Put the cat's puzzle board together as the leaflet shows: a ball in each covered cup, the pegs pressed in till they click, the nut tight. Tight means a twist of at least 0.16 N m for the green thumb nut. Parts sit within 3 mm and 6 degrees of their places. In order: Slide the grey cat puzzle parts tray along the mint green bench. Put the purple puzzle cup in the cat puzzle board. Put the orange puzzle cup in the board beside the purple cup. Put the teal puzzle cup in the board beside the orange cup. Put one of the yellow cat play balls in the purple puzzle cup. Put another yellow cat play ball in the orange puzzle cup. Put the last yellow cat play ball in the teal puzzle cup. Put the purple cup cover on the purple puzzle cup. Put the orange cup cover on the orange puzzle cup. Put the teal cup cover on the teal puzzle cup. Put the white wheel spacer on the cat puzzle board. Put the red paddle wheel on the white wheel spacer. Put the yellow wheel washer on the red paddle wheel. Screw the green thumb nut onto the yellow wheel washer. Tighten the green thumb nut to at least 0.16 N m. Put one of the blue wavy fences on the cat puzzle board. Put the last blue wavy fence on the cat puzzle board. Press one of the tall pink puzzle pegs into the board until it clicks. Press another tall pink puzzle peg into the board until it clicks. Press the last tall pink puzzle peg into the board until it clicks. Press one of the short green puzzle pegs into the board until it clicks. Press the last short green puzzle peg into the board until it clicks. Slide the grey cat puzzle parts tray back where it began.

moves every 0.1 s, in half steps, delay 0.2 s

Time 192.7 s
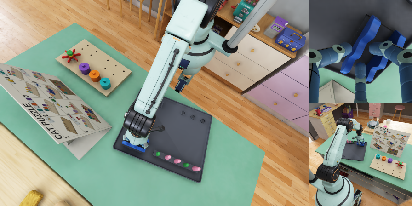C564 R504662280501600501466501406031t500477647i520512646m480512647e534549345

R500504500t500500501i500500501m500500501
Rt500503499i496498499m504498499
Rt500504500i498499501m502499501
Rt500504500m503498501
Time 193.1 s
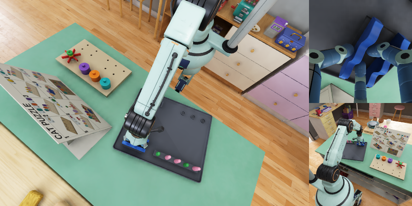C564 R504664280501600501466501406023t500480646i516510645m483509645e534550344

Rt500501501i498499501m502499501
Rt500498500i497498500m499500500
Ri496497500m499500500
Ri496497500
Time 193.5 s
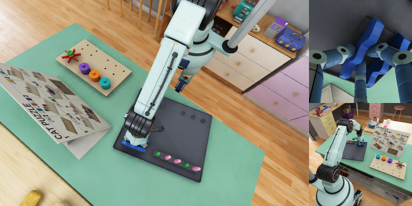C564 R504664280501600501466501406018t500483647i515509646m485509647e534550344

Ri496497500
Ri496497500
Rt500503499i497498498m504498498
Rt500508497i492495495m510495495
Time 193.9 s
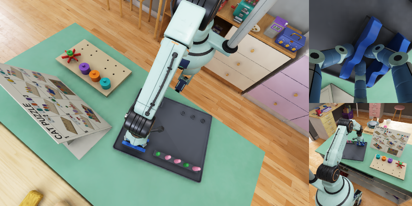C564 R504664280501600501466501406017t500480646i511507647m485509647e534550344

Rt500512495i488492491m515492492
Rt500512495i488492492
hold
Rt500512495m506494497
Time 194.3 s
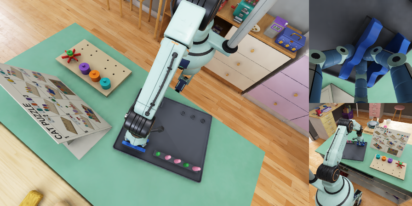C564 R504664280501600501466501406008t500482646i506506644m493506643e534550344

Ri491491494
Rm506493496
hold
R500498500
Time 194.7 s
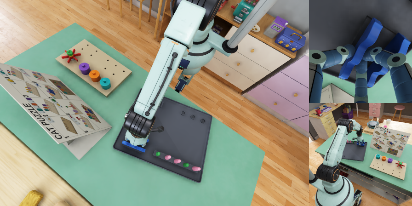C564 R504664280501600501466501406007t500483646i506506645m493506644e534550344

R500490500
R500480500
R498468503
R493458512
R478450536500502500500t500512494i492490493
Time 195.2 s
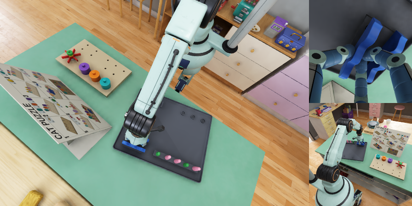C564 R504661280501600501466501406007t500483646i506506645m493506644e534549345

R464448560500504500500
R451454576502504501500
R446464584502504501500
R445474586500504500500i493490494m505492496
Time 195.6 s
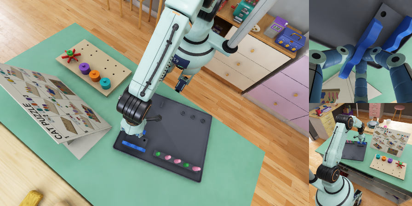C564 R498650290500600500464500407007t500482646i506505645m493505644e533539351

R444478588501504498500
R441482588503506499500
R441486588502506501500
R443490589502506501500
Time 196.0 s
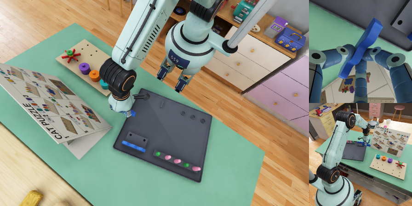C564 R486645308501600500461500408007t500482646i506505645m493505644e529530362

R442490591502506501500
R441492588502506501500
R441494588502506501500
R442498591502506501500
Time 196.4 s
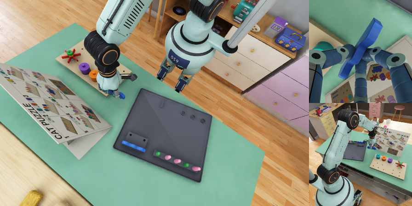C564 R472642328500600500457500410007t500482646i506505645m493505644e524525372

R443500589500508500500i494489494m504493496
R443500589500508500500
R440502590502506501500
R441504588502506501500
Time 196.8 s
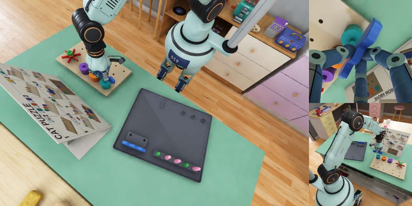C564 R460642347500600500452500412007t500482646i506505645m493505644e519523380

R443508589502506501500
R443510589502506501500
R441510588502506501500
R440514590502506501500m503493497
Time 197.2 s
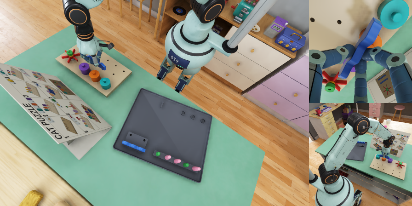C564 R447643367500600500448500414007t500482646i506505645m493505644e512525389

R443518589502504501500
R444524588500504500500
R446530584500504500500
R453540574502504501500t500513493i495489494m502493497
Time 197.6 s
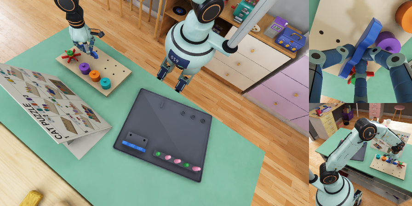C564 R434647386500600500445501416007t500482646i506505645m493505644e503530397

R462546559
R477542533
R489534514501502503500
R498518503
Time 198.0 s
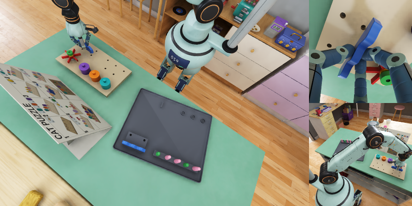C564 R424656401501600500443501418007t500482646i506505644m492505643e495539405

hold
R501500498i496489496m502493498
hold
hold
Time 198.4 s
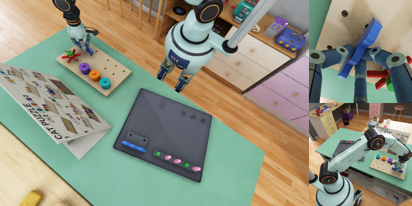C564 R423659402500600501443500418007t500482646i506504644m492504643e493542405

R500500500
R498502499503500499500
R498506496507498497500
R498510496508498495500
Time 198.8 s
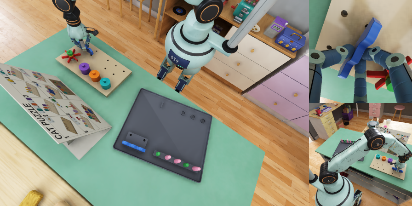C564 R423659402500600501443501418007t500482646i506504645m492504644e493542405

R499510497
R500508500
R500508500
R500510500
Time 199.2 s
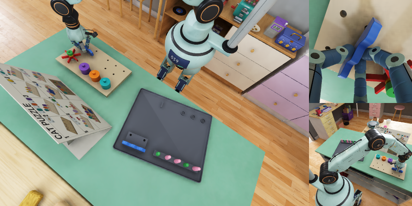C564 R423661401502600505443505418007t500481646i506504645m492504644e492545404

R500510500
R499510502
R499510502
R500508500
